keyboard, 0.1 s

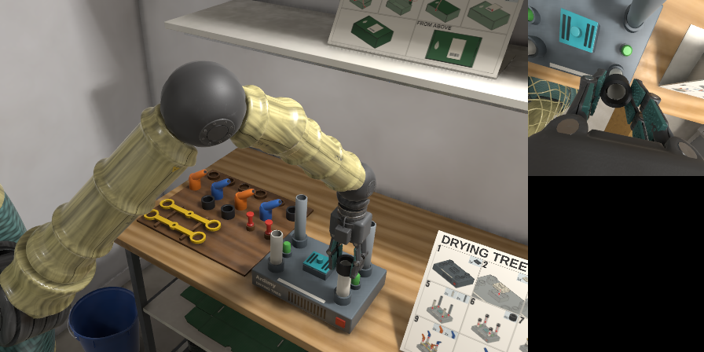R 193 807 882, 0 100 0, 83 0 -55, 43. Camera 988, 0 54 84, 100 0 0

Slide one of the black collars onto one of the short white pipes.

> f17 x6
